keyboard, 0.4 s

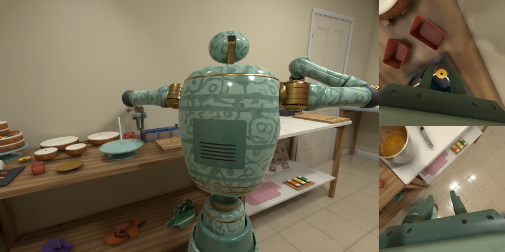R 559 112 970, 13 91 38, 99 -9 -11, 40. L -372 299 1283, 0 100 -2, 37 2 93, 36. Base. Camera 1222, -1 22 97, 100 3 0

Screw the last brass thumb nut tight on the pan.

L> s2 i1 q46 j1 x36
